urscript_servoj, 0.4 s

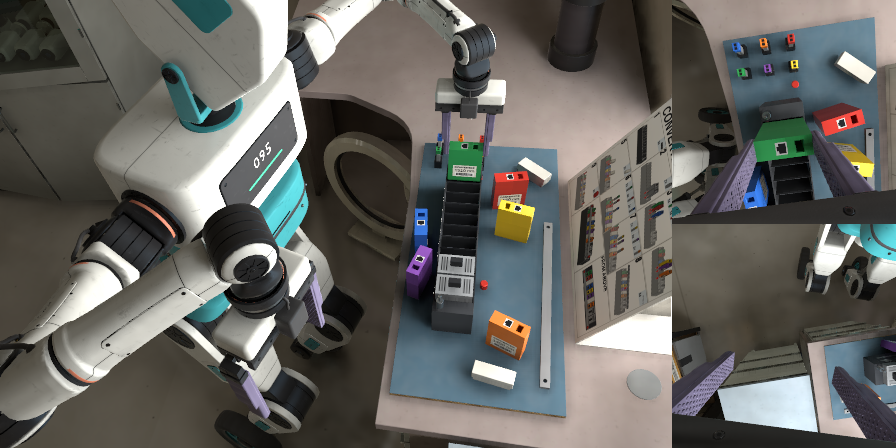R joints 139 57 -104 107 -56 108 -127, 360 -275 412, 0 0 -100, 0 100 0, 128. L joints 105 84 -104 121 92 -91 -35, 355 383 183, 0 0 -100, 95 31 0, 69. Torso joints 307. Base. Camera 658 -513 1138, -38 50 -78, 87 48 -11
servoj([2.4241, 0.9873, -1.8110, 1.8686, -0.9788, 1.8883, -2.2203]) # right
rq_move(0) # right
servoj([1.8357, 1.4581, -1.8065, 2.1051, 1.6117, -1.5797, -0.6100]) # left
rq_move(117) # left
set_torso([0.307])
set_base([0.000, 0.000, 0.0000])

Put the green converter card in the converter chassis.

servoj([1.7495, 1.4552, -1.8470, 2.1010, 1.5403, -1.4746, -0.6085]) # left
rq_move(144) # left
